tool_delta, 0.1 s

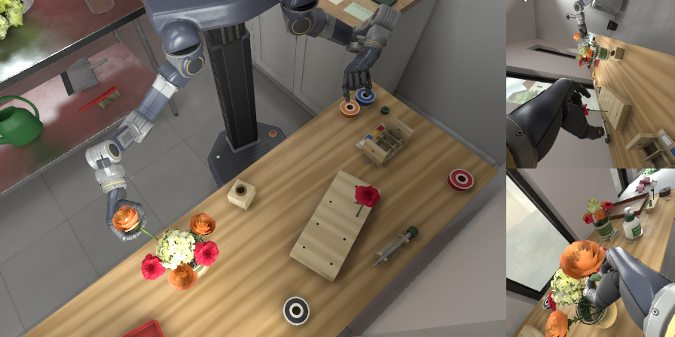R -336 827 265, 80 42 -43, -50 8 -86, 0, tips 18 36 106, 20 53 107, 6 43 68, -10 40 61, -20 38 56. L 284 829 703, 12 76 -64, 85 25 46, 48, tips 15 -4 125, 15 -90 126, 6 -44 74, -10 -41 66, -21 -39 60. Base. Camera 1938, -5 88 47, 100 6 0

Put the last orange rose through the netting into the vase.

R478500518500499501500t501503499i500497498m500500500r500500500l500501500 L500500500500500500500t500500500i500500500m500500500l500500500 B500500500
